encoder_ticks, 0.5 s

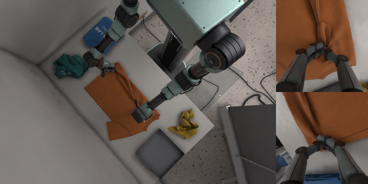R joints 14 -6 56 10 -87 27, 400 -126 25, -30 27 -91, 83 -40 -39, 0, tips 0 1 142, 12 -4 144, -12 7 146. L joints 6 0 71 5 -81 -24, 425 209 29, -9 -8 -99, -92 39 5, 0, tips 0 4 146, 12 -5 147, -12 -9 146. Torso joints 930. Base. Camera 443 212 1322, -7 -8 -99, -79 61 0
2206,1977,2689,2160,1054,2361,0,0,1,142,12,-4,144,-12,7,146,2119,2046,2851,2106,1124,1777,0,0,4,146,12,-5,147,-12,-9,146,930,0,0,2048

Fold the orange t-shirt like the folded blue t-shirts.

2226,1976,2674,2149,1097,2288,0,0,21,128,12,-21,134,-12,-12,135,2119,2046,2851,2106,1124,1776,0,0,-25,126,12,18,134,-12,14,135,930,0,0,2048
